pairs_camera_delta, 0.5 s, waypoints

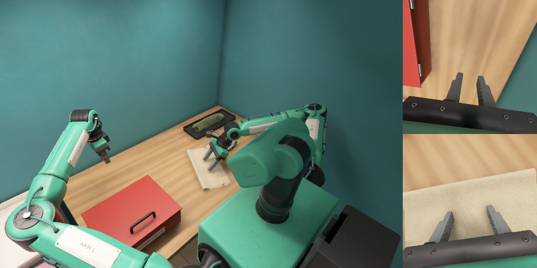R 32 144 1161, -53 76 37, -32 -59 75, 63. L -395 99 964, 6 72 69, -69 -46 55, 27. Base. Camera 841, 3 -79 -61

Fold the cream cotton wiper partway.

R: position x=+0 y=+6 z=+5 rotation rx=+0.1 ry=+0.2 rz=-0.2 grip=-1 | L: position x=+0 y=+0 z=+0 | base forward=+0 left=+0 turn_left=+0.0
